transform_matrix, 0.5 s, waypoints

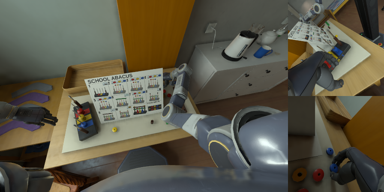R 586 -259 27, 0 0 -100, 72 69 0, 22, tips 15 28 124, 24 65 125, 6 65 125, -10 40 62, -21 39 56. L 383 462 125, 1 0 -100, 6 100 0, 46, tips 15 -16 125, 24 -77 125, 6 -77 125, -10 -40 66, -22 -39 60. Base. Head -11 57. Camera 101 -12 689, 53 -11 -84, -20 -98 0
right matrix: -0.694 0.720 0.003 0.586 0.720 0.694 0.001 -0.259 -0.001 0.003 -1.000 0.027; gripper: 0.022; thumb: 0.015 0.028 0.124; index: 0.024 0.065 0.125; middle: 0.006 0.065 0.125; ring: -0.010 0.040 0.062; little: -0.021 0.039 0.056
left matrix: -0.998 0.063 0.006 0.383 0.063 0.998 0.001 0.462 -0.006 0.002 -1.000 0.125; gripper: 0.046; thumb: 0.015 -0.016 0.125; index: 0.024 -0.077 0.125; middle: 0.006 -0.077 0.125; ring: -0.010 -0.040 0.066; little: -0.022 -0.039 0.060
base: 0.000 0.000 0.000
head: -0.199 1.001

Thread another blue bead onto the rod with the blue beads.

right matrix: -0.694 0.720 0.002 0.564 0.720 0.694 0.001 -0.269 -0.001 0.002 -1.000 0.068; gripper: 0.008; thumb: 0.016 0.042 0.121; index: 0.023 0.057 0.123; middle: 0.006 0.060 0.123; ring: -0.010 0.040 0.058; little: -0.021 0.041 0.052
left matrix: -0.998 0.063 0.007 0.383 0.063 0.998 0.000 0.462 -0.007 0.001 -1.000 0.125; gripper: 0.045; thumb: 0.015 -0.017 0.125; middle: 0.006 -0.076 0.125; little: -0.021 -0.039 0.060
head: -0.202 1.001
